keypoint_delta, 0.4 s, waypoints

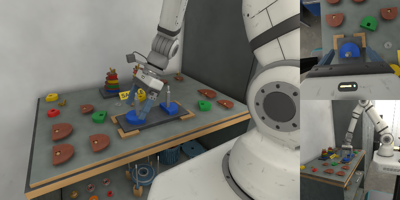R -53 302 525, -45 86 -23, -45 1 89, 101. Base. Camera 372, -1 46 89, 100 1 0

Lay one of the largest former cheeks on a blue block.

R403476473500500501501500501 B500500500
